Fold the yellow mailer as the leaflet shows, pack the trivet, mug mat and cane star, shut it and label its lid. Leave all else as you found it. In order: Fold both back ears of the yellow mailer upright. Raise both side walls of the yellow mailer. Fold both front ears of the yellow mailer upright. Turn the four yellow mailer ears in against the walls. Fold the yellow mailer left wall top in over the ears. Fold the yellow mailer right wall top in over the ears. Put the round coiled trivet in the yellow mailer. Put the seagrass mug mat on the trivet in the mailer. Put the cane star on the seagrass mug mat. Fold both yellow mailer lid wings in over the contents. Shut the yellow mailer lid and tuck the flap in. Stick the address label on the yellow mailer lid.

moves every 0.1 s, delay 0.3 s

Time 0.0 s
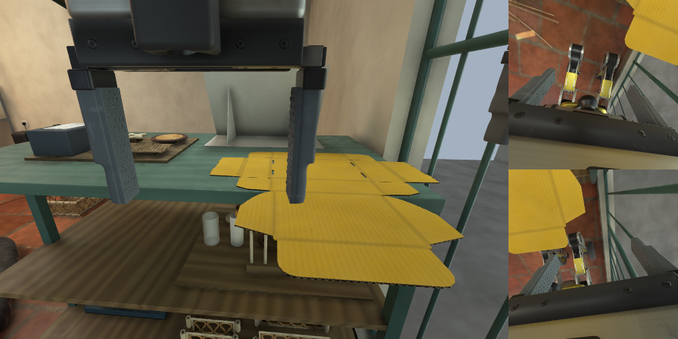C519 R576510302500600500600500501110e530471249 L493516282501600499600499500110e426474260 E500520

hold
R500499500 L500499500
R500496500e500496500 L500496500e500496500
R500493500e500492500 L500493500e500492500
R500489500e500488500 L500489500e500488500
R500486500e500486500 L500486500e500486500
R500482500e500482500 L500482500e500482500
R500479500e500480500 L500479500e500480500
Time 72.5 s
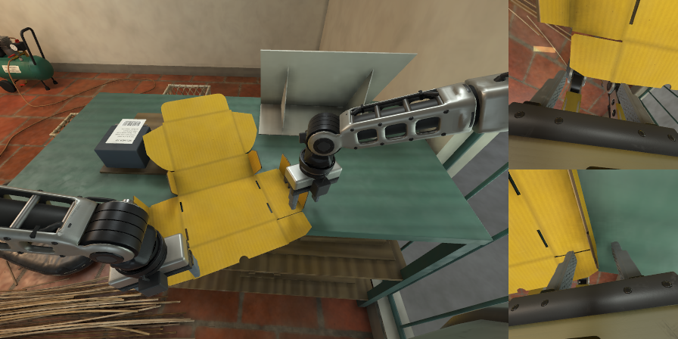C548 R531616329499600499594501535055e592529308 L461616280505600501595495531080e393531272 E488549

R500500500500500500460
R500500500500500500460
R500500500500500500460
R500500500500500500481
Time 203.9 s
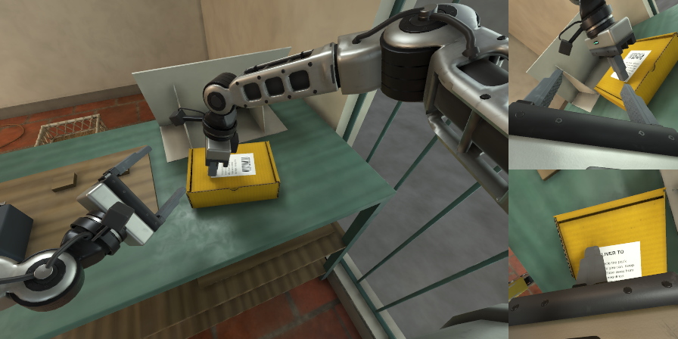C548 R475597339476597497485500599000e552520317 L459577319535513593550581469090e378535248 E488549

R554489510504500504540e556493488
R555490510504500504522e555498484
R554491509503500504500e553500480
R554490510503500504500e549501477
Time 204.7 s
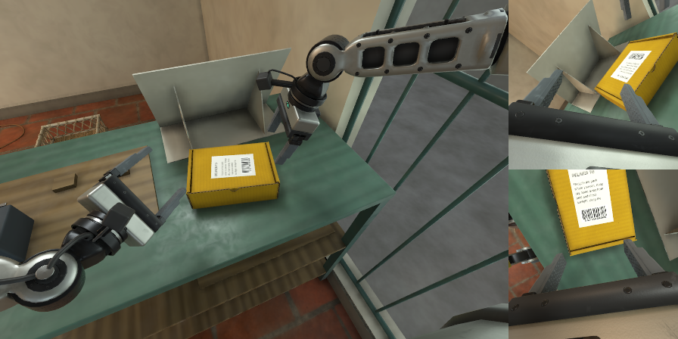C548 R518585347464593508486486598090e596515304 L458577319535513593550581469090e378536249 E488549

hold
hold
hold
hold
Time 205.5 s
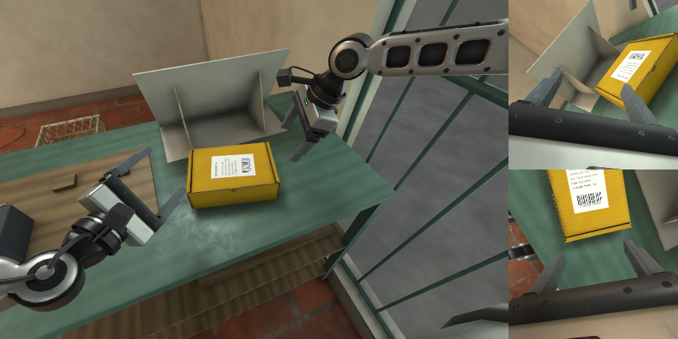C548 R521585348464593508486486598090e598515303 L459577319535513593550581469090e378536249 E488549

hold
hold
hold
hold
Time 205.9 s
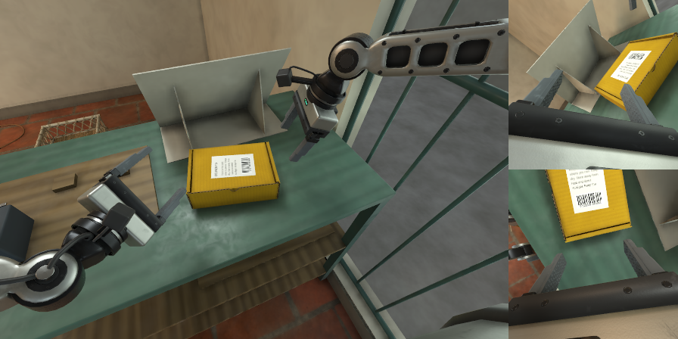C548 R521585348464593508486486598090e598515303 L459577319535513593550581469090e378536249 E488549

done
